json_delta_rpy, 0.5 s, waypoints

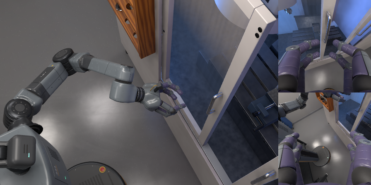R 387 -289 1496, 18 77 -61, 89 -39 -24, 151, tips 22 -87 176, 22 87 176, -22 87 176, -22 -87 176. L 679 14 1418, 78 -31 -54, -32 -94 8, 39, tips 22 34 175, 22 -25 174, -22 -25 174, -22 25 174. Camera 380 -384 2626, 13 38 -91, 89 -44 -6

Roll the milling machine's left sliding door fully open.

{"right": {"position": {"x": 0.0, "y": -0.4, "z": -0.1}, "rotation": {"roll": 0.1, "pitch": 0.0, "yaw": 0.0}}, "left": {"position": {"x": 98.6, "y": -54.0, "z": -54.5}, "rotation": {"roll": 3.2, "pitch": -4.3, "yaw": 0.6}, "grip": 0.28, "thumb": {"thumb_x": 0.0, "thumb_y": -2.6, "thumb_z": 1.1}, "index": {"index_x": 0.0, "index_y": -5.4, "index_z": 2.0}, "middle": {"middle_x": 0.0, "middle_y": -5.6, "middle_z": 1.8}, "ring": {"ring_x": 0.0, "ring_y": 5.6, "ring_z": 1.8}}}
